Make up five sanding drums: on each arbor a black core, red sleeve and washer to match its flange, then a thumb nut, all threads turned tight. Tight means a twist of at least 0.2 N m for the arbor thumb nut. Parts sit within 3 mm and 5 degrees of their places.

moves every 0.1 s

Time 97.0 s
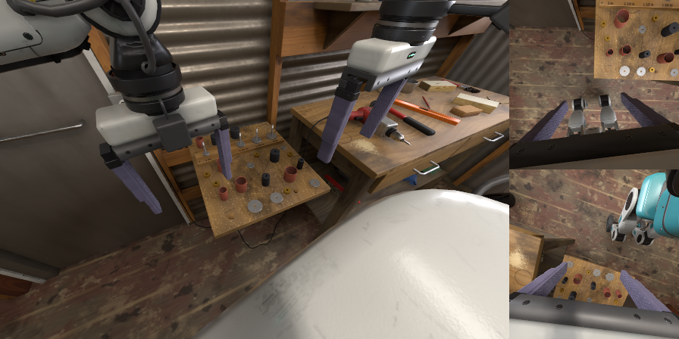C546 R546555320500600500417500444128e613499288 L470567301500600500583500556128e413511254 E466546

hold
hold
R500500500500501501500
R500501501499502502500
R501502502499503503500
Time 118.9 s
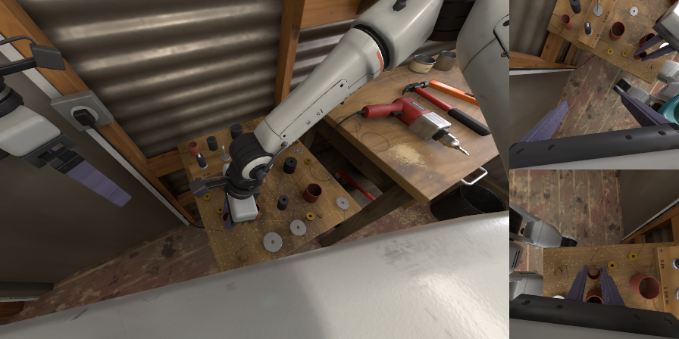C555 R479619293473596493474500596029e553507313 L422575293500600500588500453128e369527243 E488555

R477483543500506500500
R475484545500507500500
R475484545500508500500e491507502
R475484546500508500500e488506501
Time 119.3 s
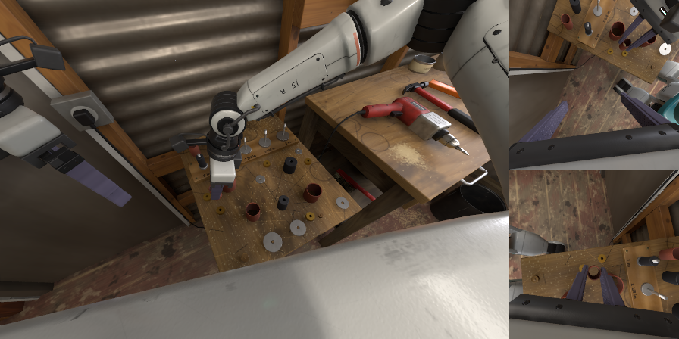C555 R468612312473596495483500599029e552511314 L422576293500600500588500453128e369527243 E488555

R475484547501508500500
R475484546501507500500
R474484546501507501500
R476485545501506501500
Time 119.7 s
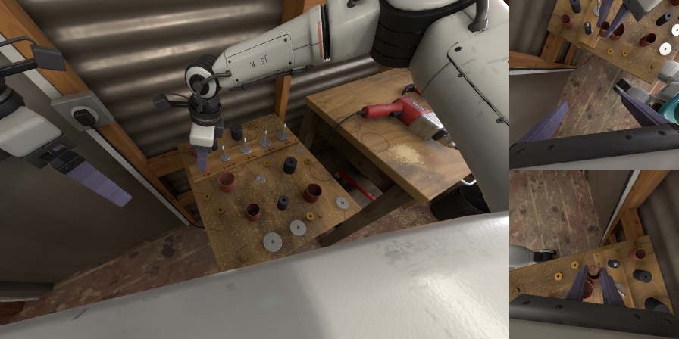C555 R457605332473596498494501600029e544515314 L422576293500600500588500453128e369527243 E488555

R481491536501504500500
R487497524501503500500
R493504513
R498508505
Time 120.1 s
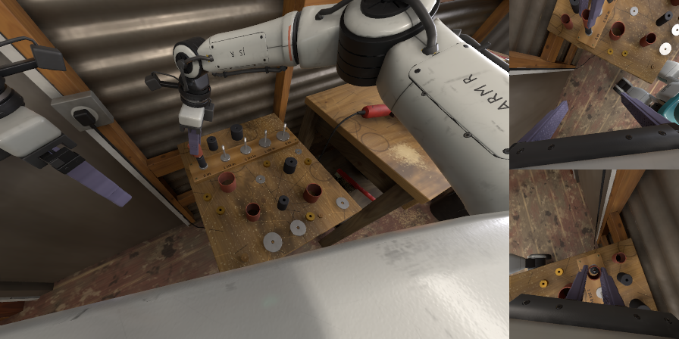C555 R452603343473596499499501600029e536521313 L423576293500600500588500453128e369527243 E488555

R500507501
hold
hold
hold
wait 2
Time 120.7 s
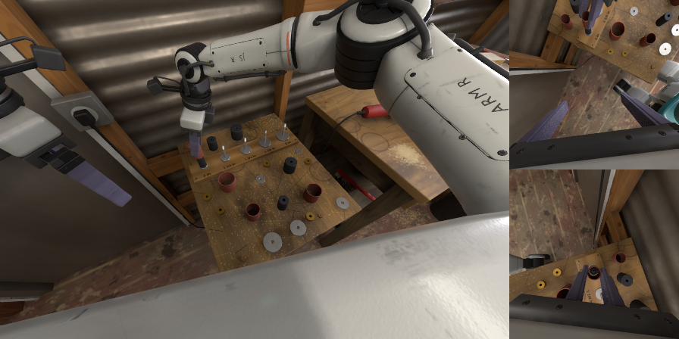C555 R452605343473596500499500600029e536521313 L422576293500600500588500453128e369527243 E488555

hold
R500501500
R500503500
R500505500500496500500
R500506500500488500500
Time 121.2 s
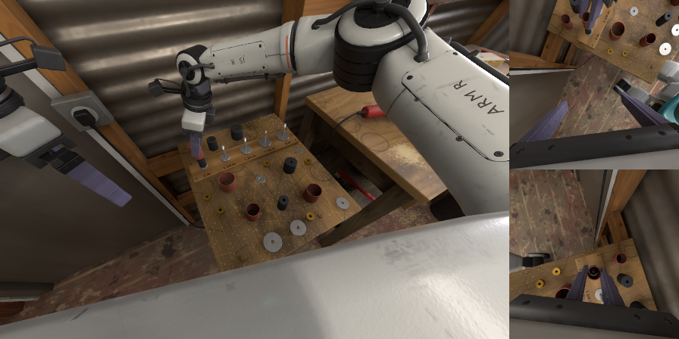C555 R452606343473596499494500600029e536522313 L422576293500600500588500453128e369527243 E488555

R500505500500483500500
R500505500500481500500
R500505500500485500500
hold
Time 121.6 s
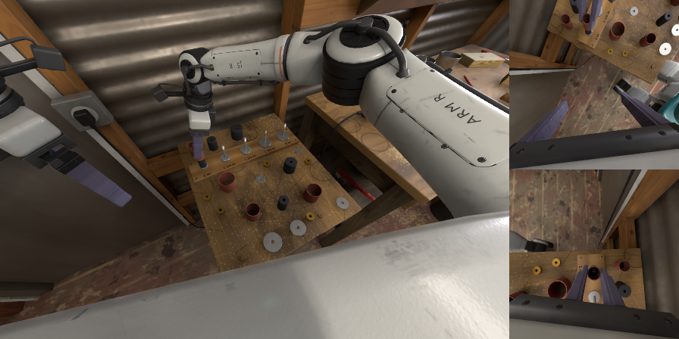C555 R452608343474596492471500596029e534528313 L422576293500600500588500453128e369527243 E488555

hold
hold
R500509500
R500519500
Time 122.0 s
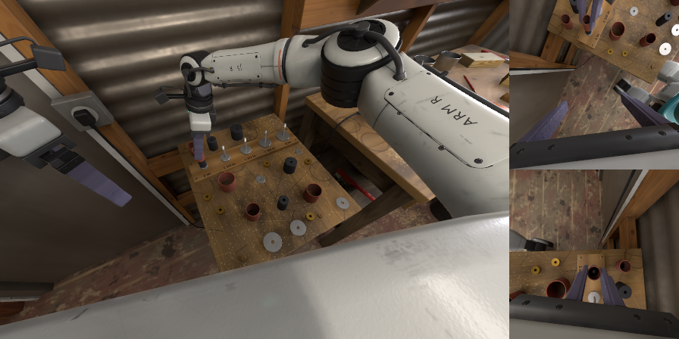C555 R452611343474596492471500596029e534529313 L422576293500600500588500453128e369527243 E488555

R500524500
R500521500
R500515500
R500508500500500501511
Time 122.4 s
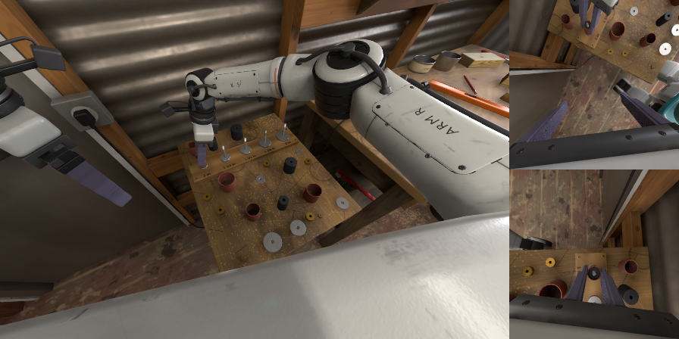C555 R452619343474596492471500596029e533534313 L422576293500600500588500453128e369527243 E488555

R500504500
R500502500500500500500
hold
hold
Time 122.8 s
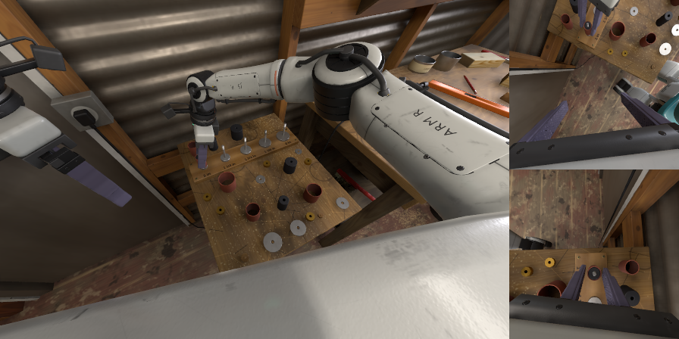C555 R452619343474596492471500596040e533535313 L423576293500600500588500453128e369527243 E488555

hold
R500487500
R500475501
R501471506500505501500
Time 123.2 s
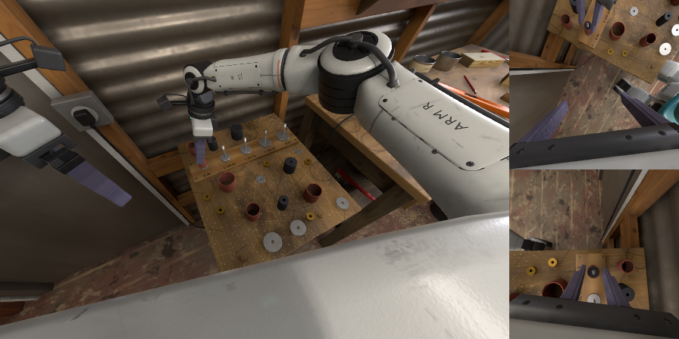C555 R452612344473596493472499596040e534531313 L422576293500600500588500453128e369527243 E488555

R501475512499509502511
R502483520499512503500e504492501
R504493527499514504500e505498501
R504501530499515505500
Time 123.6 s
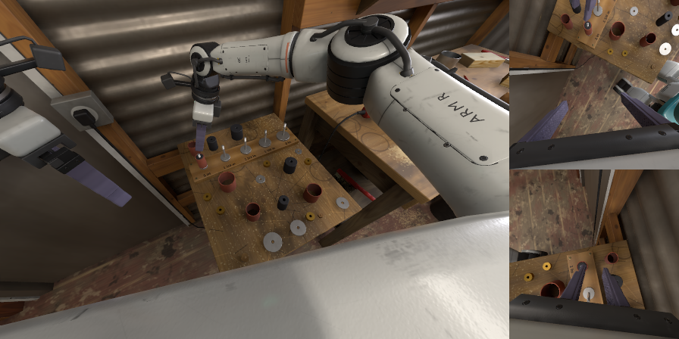C555 R453606353467594497491500600040e536528314 L422576293500600500588500453128e369527243 E488555

R505506531500516504500
R504508531500516504500
R504510531501516504500
R503512527501514504500
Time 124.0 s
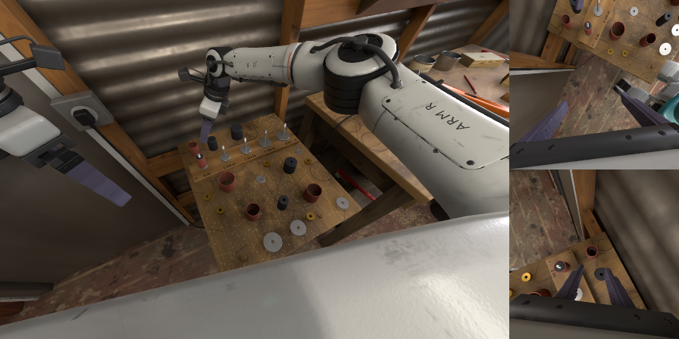C555 R455610366462592505515500599051e536532314 L422575293500600500588500453128e369527243 E488555

R503513522501510503500
R502511513501506502500
R501509506
R501506502
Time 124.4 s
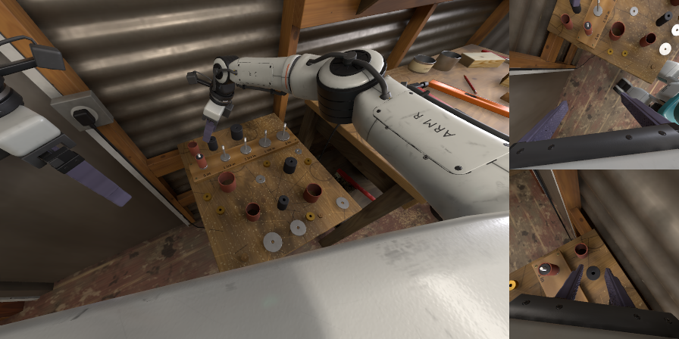C555 R456615371460591509522500598051e535537314 L422575293500600500588500453128e369527243 E488555

R500502500500501500500
hold
hold
hold
R500517500
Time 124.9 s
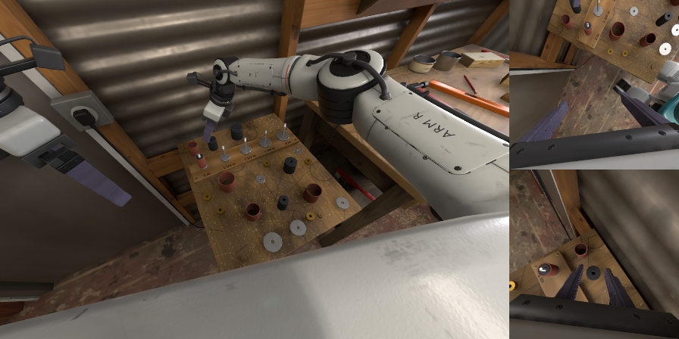C555 R456615371460591509523500597051e535537314 L422575293500600500588500453128e369527243 E488555

R500532500
R500528499
R500513499
R500504500
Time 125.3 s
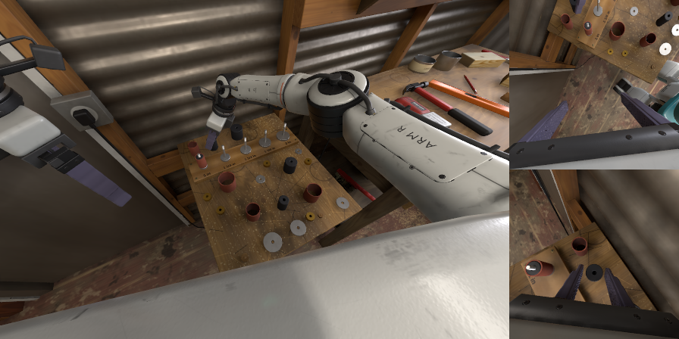C555 R456625371460591509523500597051e533543313 L422575293500600500588500453128e369527243 E488555

hold
hold
R500500500500500500475
hold
hold
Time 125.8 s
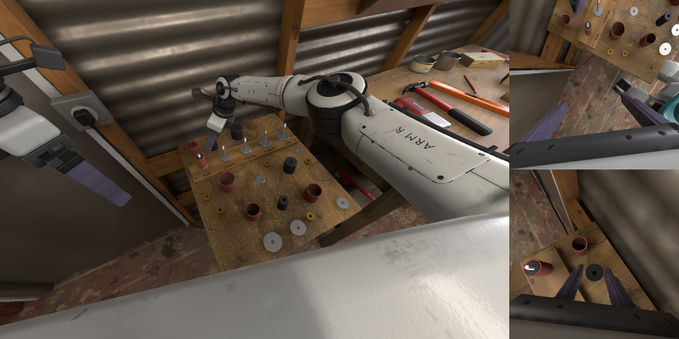C555 R456625371460591509523500597051e533544313 L422575293500600500588500453128e369527243 E488555

hold
hold
hold
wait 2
R502486500500501500500
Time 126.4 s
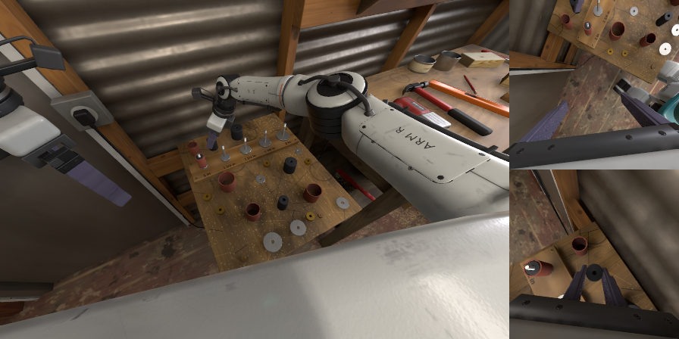C555 R456625371460591509523500597035e533544313 L422575293500600500588500453128e369527243 E488555

R505472499500503500500
R514464498500505500500
R525465494500507500500
R536468492499509500500e544456505
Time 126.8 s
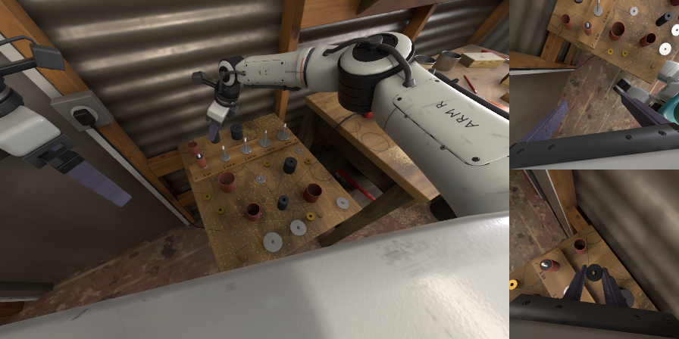C555 R462612370461591513530499595035e545530316 L423576293500600500588500453128e369527243 E488555

R543474490499511500500e544459501
R546479489499511499500
R546483489499509499500
R539487491499507500500
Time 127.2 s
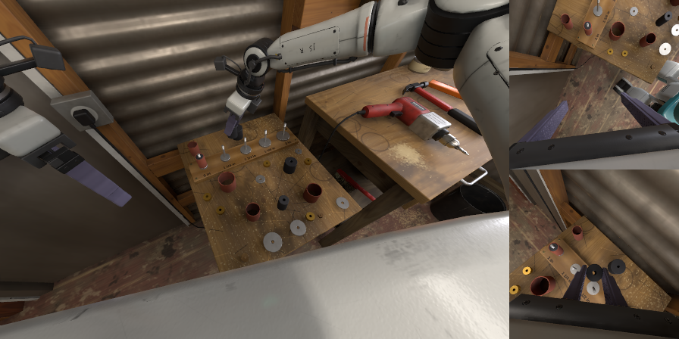C555 R481602365463591519544499590035e565514315 L422576293500600500588500453128e369527243 E488555

R530492493499505500500
R518498496499503499500
R508502498
R503503499
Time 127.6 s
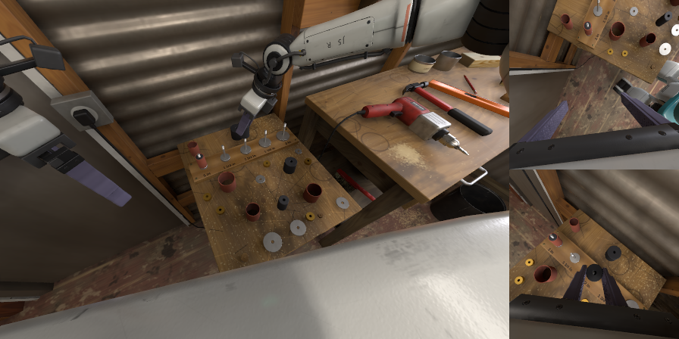C555 R489600363464591520549500587035e572511313 L422575293500600500588500453128e369527243 E488555

hold
hold
R500500501
hold
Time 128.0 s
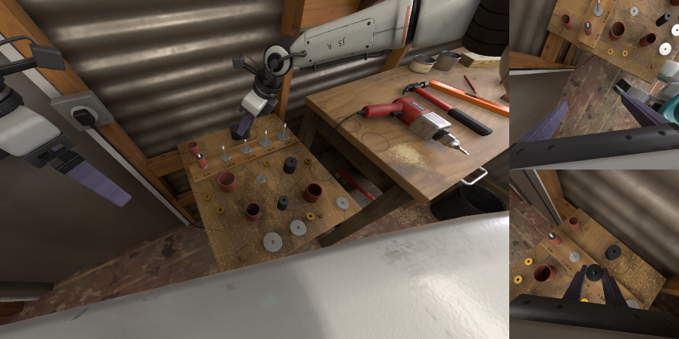C555 R490601363465591520549500587035e572511313 L422575293500600500588500453128e369527243 E488555

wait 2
R500501500
R500503500
R500505500500496500500
R499505500500488500500
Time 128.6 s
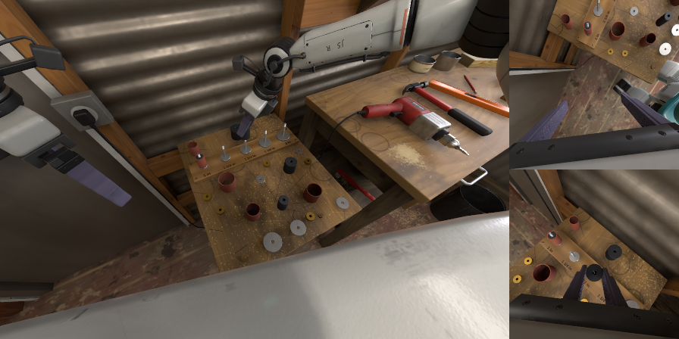C555 R489602363464591519547500588035e572512313 L422575293500600500588500453128e369527243 E488555

R500505500500483500500
R500505500500481501500
R500504499500485501500
hold
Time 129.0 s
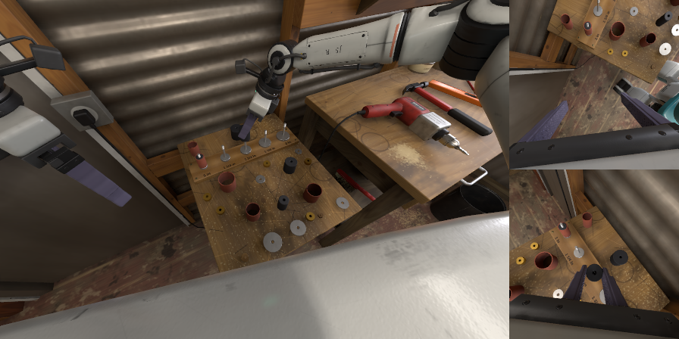C555 R489604363460591509523501597035e574520315 L422575293500600500588500453128e369527243 E488555

R500500500
hold
hold
R500508500
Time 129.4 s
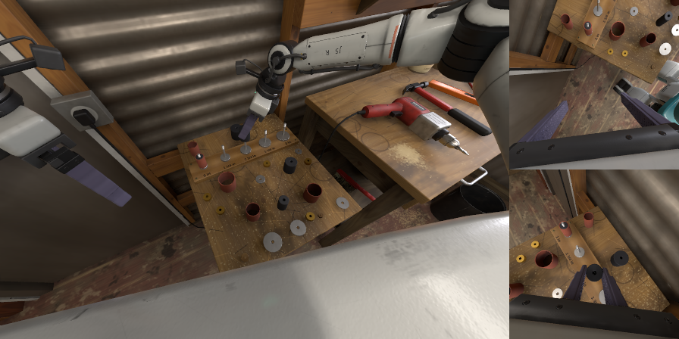C555 R489604363460591509523500597035e574520315 L422575293500600500588500453128e369527243 E488555

R500516500
R500520500
R500520500501500500500
R500520500
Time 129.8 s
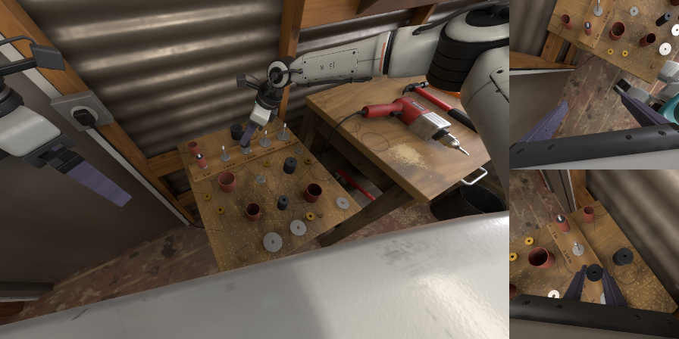C555 R489612363460591509523500597035e573524316 L422575293500600500588500453128e369527243 E488555

R500519501
R500513501
R500508500500500500513
hold
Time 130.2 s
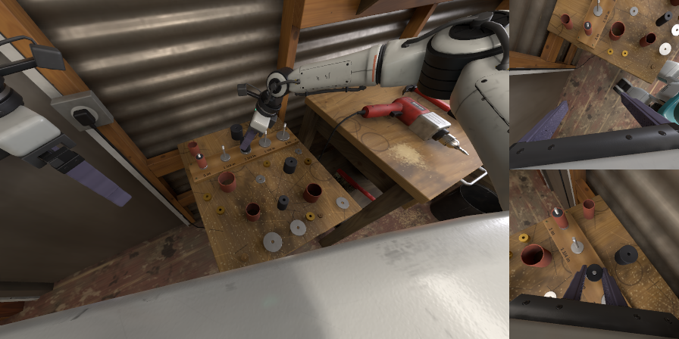C555 R489618363460591509522500597035e573527316 L422575293500600500588500453128e369527243 E488555

hold
hold
R500500500
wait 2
R500489500e499489499
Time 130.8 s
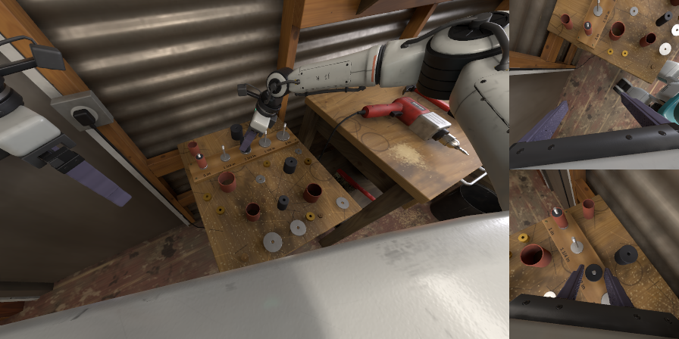C555 R489618363460591509523500597048e572528316 L422575293500600500588500453128e369527243 E488555

R500477499e501483498
R501472493500500498500e503481497
R502475485499500496508e503480496
R504483474498500494500e502477495
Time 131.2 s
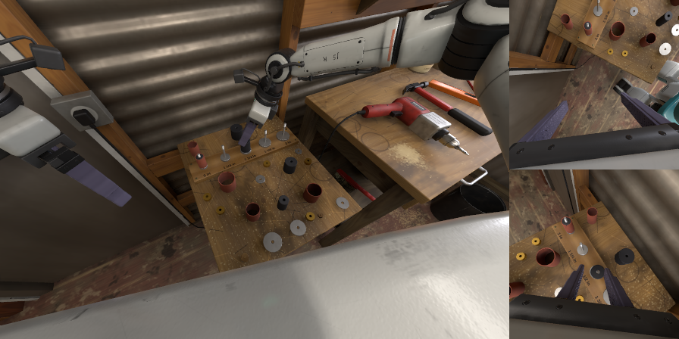C555 R490607359464593509523500597048e574519315 L422575293500600500588500453128e369527243 E488555

R506492463498500493500e501476494
R506500455498500492500e498477494
R506506451498500491500e492478494
R507509449497500490500e488480495
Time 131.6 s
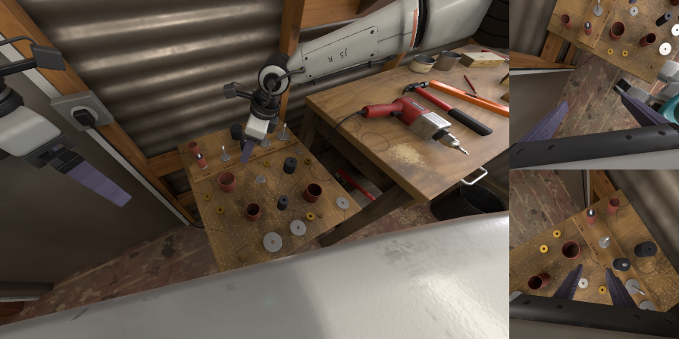C555 R492607339475597507523499597056e573509312 L422575293500600500588500453128e369526243 E488555

R508510448497500489500e489492499
R508509448497500489500
R507510449497500490500
R507509450497500490500
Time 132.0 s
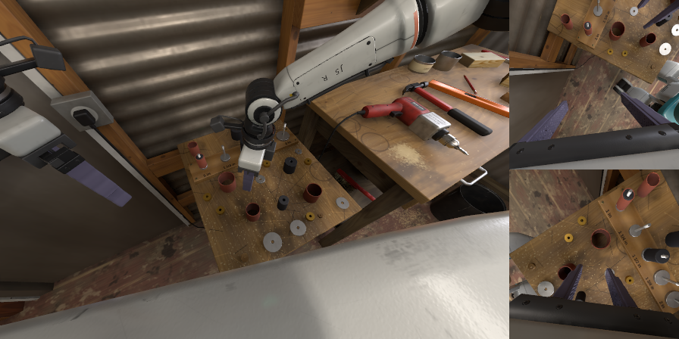C555 R496612316491600503523499597056e566504311 L422576293500600500588500453128e369527243 E488555

R507509451497500491500
R505507459498500494500
R504506469498499496500
R502506481
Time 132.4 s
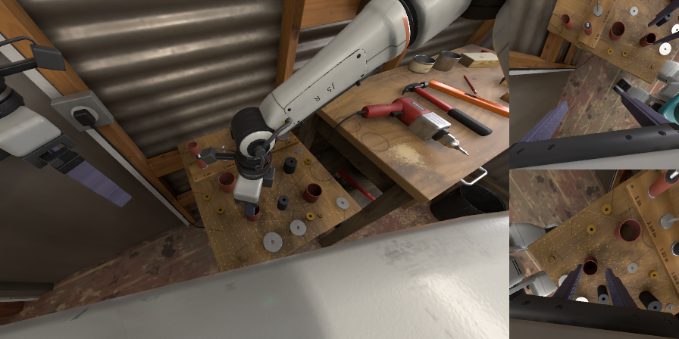C555 R498615301499600501522499597056e558502311 L422576293500600500588500453128e369527243 E488555

R501506491499500499500
R500504496
hold
hold
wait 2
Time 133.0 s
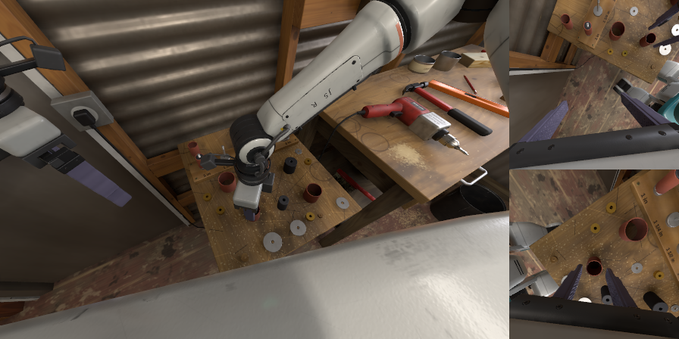C555 R498616299500600500522500597056e556502311 L422576293500600500588500453128e369527243 E488555

R500516500e490506502
R500529500
R500524499
R499512500
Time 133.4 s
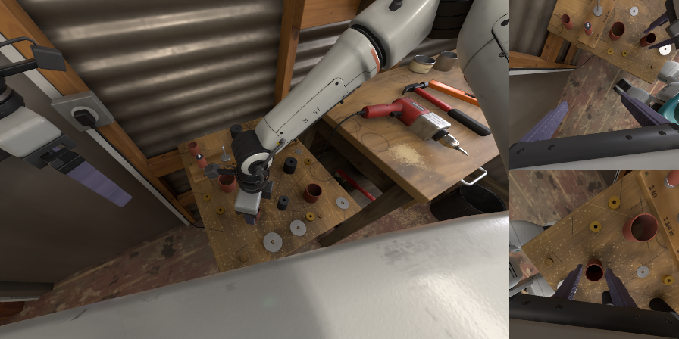C555 R498625299500600500522500597056e552507312 L423576293500600500588500453128e369527243 E488555

R500504500
hold
hold
R500500500500500500484
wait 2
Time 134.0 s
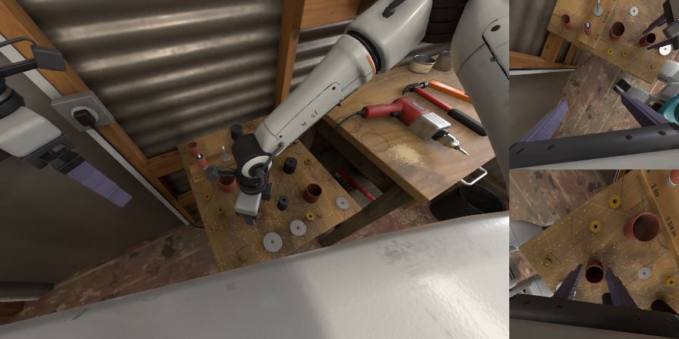C555 R498626299500600500523500597056e551507313 L422576293500600500588500453128e369527243 E488555

hold
hold
hold
R500500500500500500497
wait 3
R499492508
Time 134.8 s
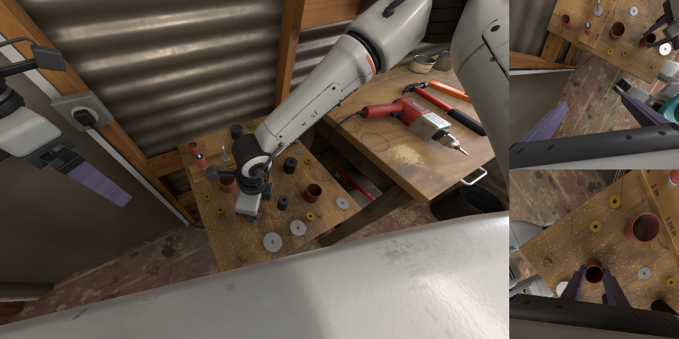C555 R498626299500600500523500597041e551507313 L422576293500600500588500453128e369527243 E488555

R498485517500502500500
R496482532500504500500
R495483543500505500500
R494483549500506500500
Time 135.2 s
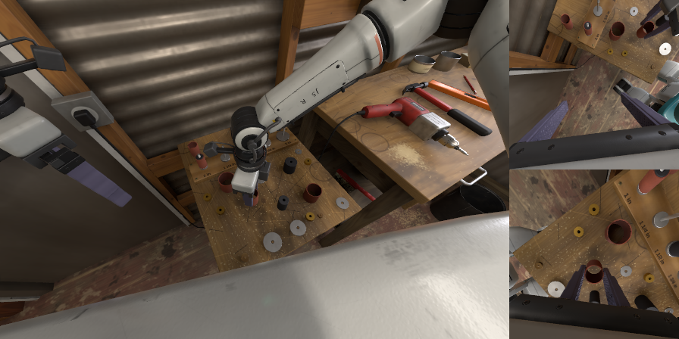C555 R496619312500600500527500596041e557507313 L422576293500600500588500453128e369527243 E488555

R494482551500507499500
R494482551500507499500
R494482551501508500500
R495483551501508500500
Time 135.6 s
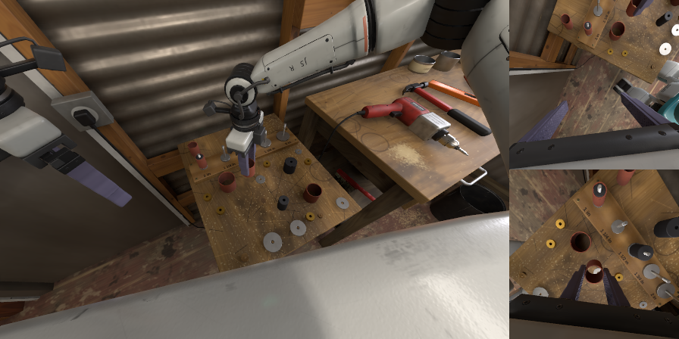C555 R494611334500600499538500593041e558510314 L422576293500600500588500453128e369527243 E488555

R494482551501507500500e487507501
R494482551501506500500e482508501
R494483549501506500500
R495489539501505500500
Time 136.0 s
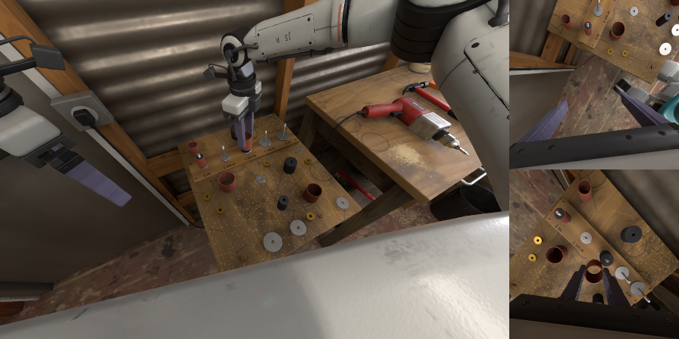C555 R491603355500600499547500588041e550514315 L422575293500600500588500453128e369527243 E488555

R497497527501503500500
R498504514
R499508505
R500507501
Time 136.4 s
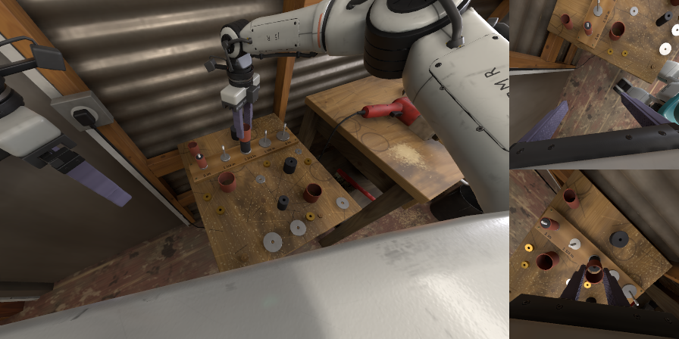C555 R490604362500600499549500587041e545519315 L422576293500600500588500453128e369527243 E488555

hold
hold
hold
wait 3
R500501500
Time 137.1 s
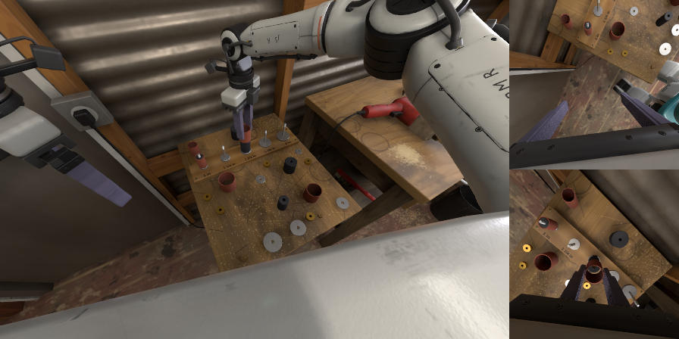C555 R491605363500600500549500587041e546519315 L422576293500600500588500453128e369527243 E488555

R500503500
R500505500500496500500
R500505500500488500500
R500505500500483500500
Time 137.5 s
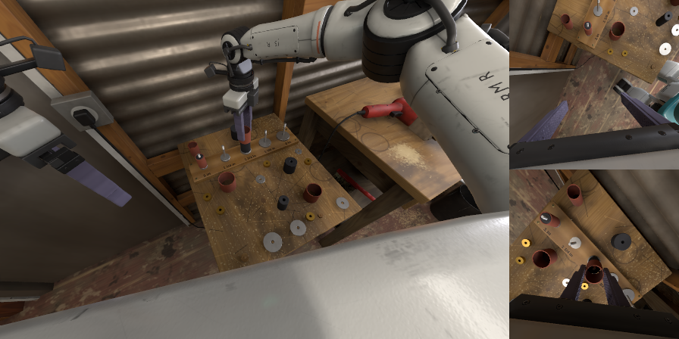C555 R491606363500600500539500592041e546520315 L422576293500600500588500453128e369527243 E488555

R500506500500481500500
R500505500500485500500
R500505500500493500500
R500502500
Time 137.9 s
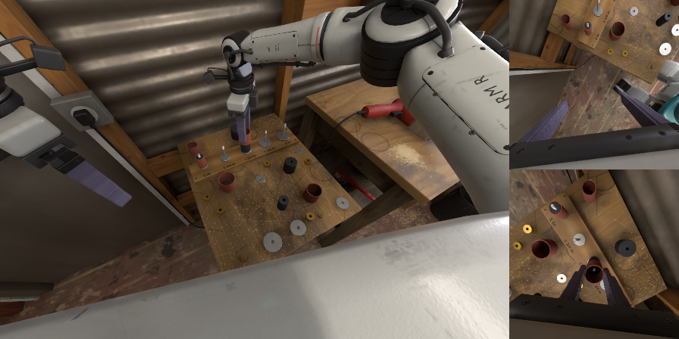C555 R490608363500600500523500597041e546522316 L422576293500600500588500453128e369527243 E488555

hold
hold
R500509500
R500518500
R500524500
